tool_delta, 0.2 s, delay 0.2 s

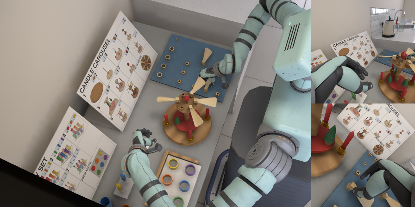R 95 1588 908, -1 100 -6, -92 2 38, 15, tips 13 20 105, 13 59 105, 5 37 63. L -121 1385 582, 50 79 36, 59 -1 -81, 16, tips 13 -25 105, 18 -54 105, 3 -53 105. Base. Camera 2453, -7 89 46, 100 8 0

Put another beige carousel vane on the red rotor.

R501500507500500500499t500500500i500500500m500500500 L500500500500500500501i500501500m500500500 B500500500
